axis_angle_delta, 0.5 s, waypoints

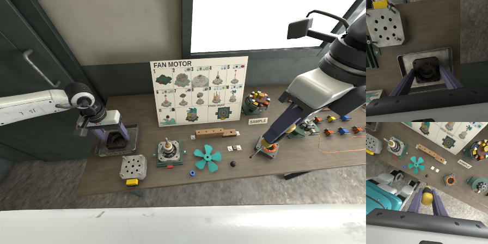R 302 -228 1083, 0 0 -100, 41 -91 0, 29. L 433 291 834, 0 0 -100, -10 99 0, 80. Base. Head -1 54. Camera 143 -1 1354, 59 -1 -81, -2 -100 0

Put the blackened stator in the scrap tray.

right position: 0.0 0.0 0.0; gripper: 0.0
left position: -0.1 0.0 0.1; rotation: -0.60 0.80 0.01 0.2; gripper: 9.4
base: 0.0 0.0 0.0
